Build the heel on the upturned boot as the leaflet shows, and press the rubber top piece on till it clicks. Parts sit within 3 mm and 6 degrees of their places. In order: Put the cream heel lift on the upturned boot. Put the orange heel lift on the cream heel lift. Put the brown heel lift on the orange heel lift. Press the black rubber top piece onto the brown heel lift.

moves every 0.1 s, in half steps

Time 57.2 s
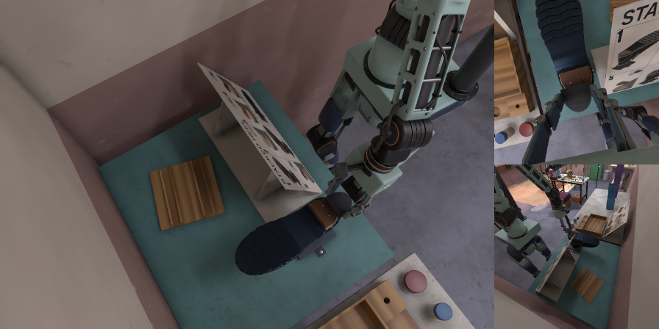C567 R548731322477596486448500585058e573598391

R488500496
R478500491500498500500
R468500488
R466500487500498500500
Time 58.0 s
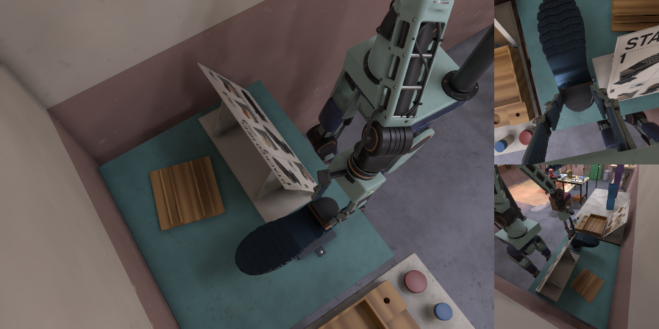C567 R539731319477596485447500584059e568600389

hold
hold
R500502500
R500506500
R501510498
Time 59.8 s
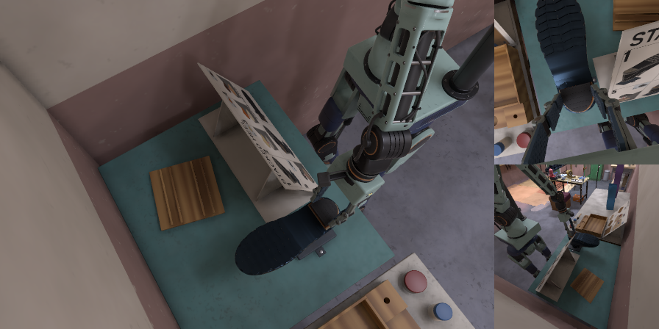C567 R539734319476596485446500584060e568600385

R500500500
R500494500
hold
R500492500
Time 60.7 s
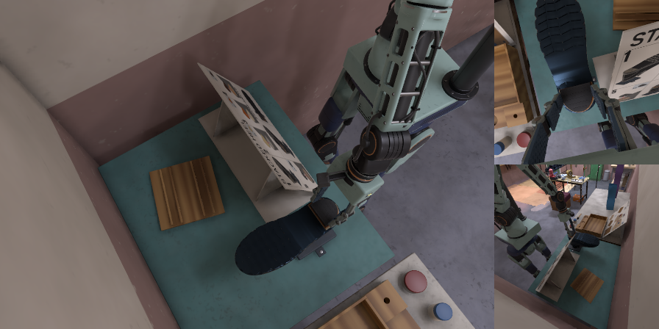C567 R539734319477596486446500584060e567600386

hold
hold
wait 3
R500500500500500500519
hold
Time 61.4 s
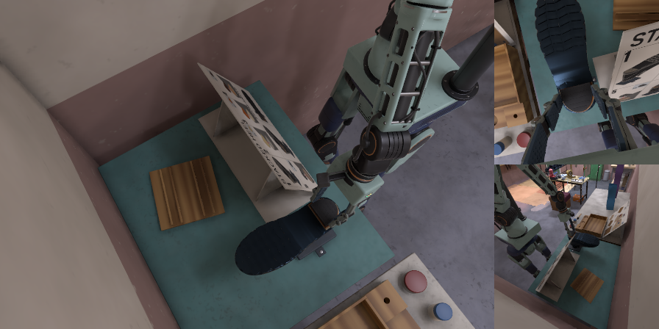C567 R539734318477596485446500584066e567600386

hold
hold
R500496500
R498484499
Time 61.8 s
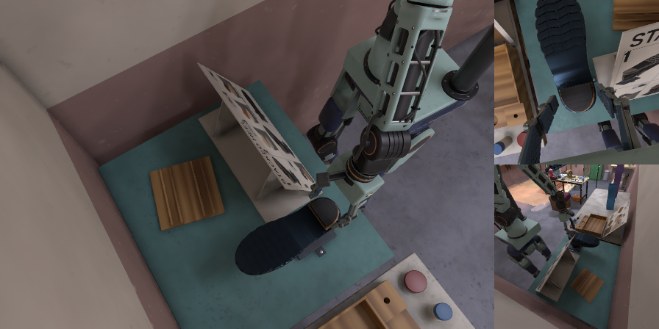C567 R539733319477596486446500584079e567600386

R497468496
R495458488
R488454476
R480458460
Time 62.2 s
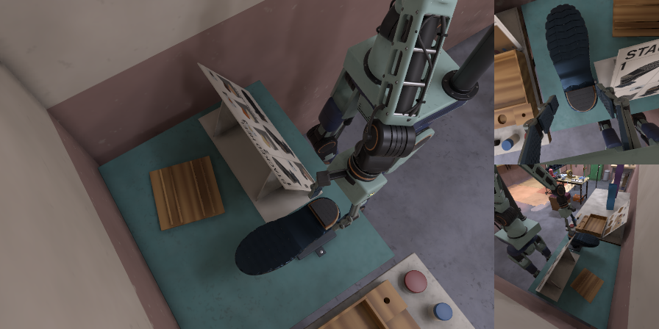C567 R537724315477596485446500584079e569599390

R472462449
R474470450
R479476458
R485484469
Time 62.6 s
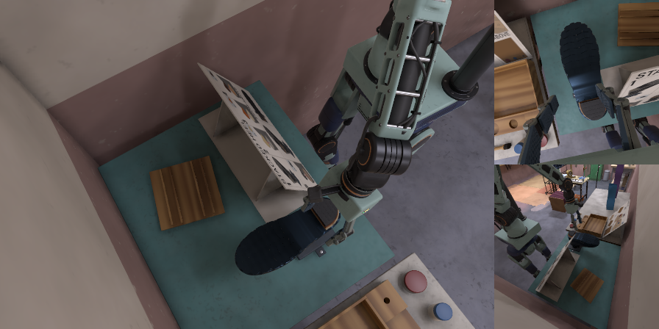C567 R533719306478596486446500584079e565601386

R489488478
R495494488499500502500
hold
hold
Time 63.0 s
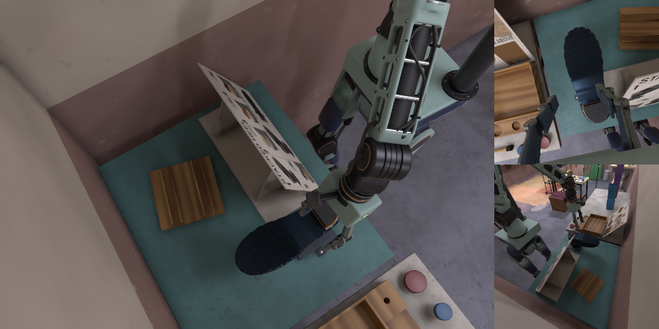C567 R531717303477596486446500584079e564601385

hold
hold
hold
hold
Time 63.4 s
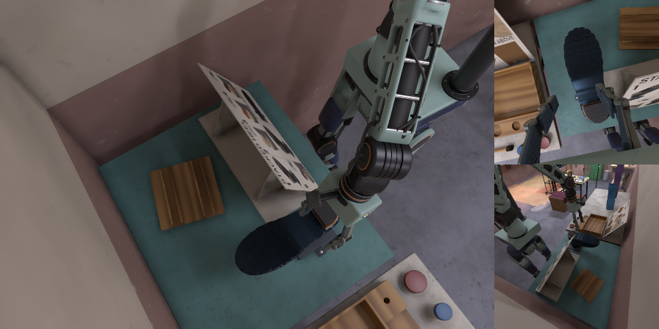C567 R531717303477596485446500584079e565601385

hold
hold
hold
hold
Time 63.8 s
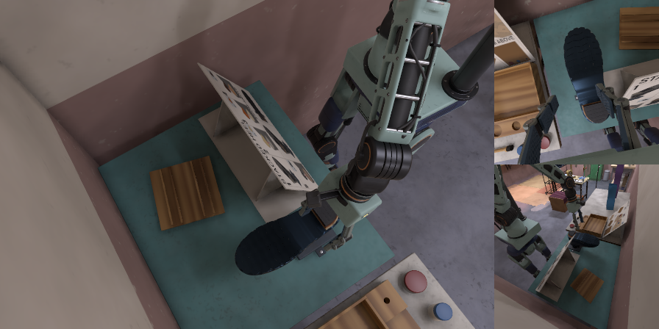C567 R531717303477596485446500584079e565601385

done
